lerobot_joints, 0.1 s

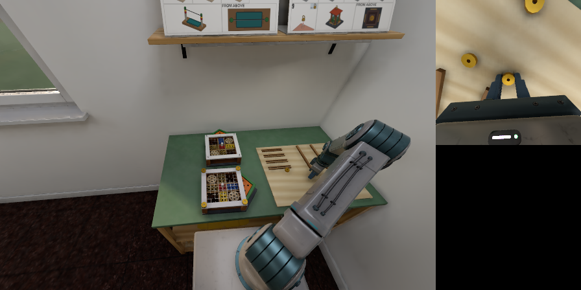R joints 57 55 13 87 -16 39 -70, 445 -433 25, 1 0 -100, -54 84 -1, 25. Torso joints 560. Base. Camera 4 144 773, 69 -5 -72, -7 -100 0
{"j1.pos": 56.9, "j2.pos": 55.3, "j3.pos": 12.7, "j4.pos": 87.2, "j5.pos": -16.2, "j6.pos": 38.8, "j7.pos": -69.8, "grip.pos": 23, "t1.pos": 560.3, "forward.pos": 0.0, "left.pos": 0.0, "turn_left.pos": 0.0}

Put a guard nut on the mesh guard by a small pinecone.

{"j1.pos": 57.0, "j2.pos": 54.2, "j3.pos": 12.9, "j4.pos": 87.5, "j5.pos": -16.0, "j6.pos": 39.7, "j7.pos": -70.0, "grip.pos": 12, "t1.pos": 560.4, "forward.pos": 0.0, "left.pos": 0.0, "turn_left.pos": 0.0}
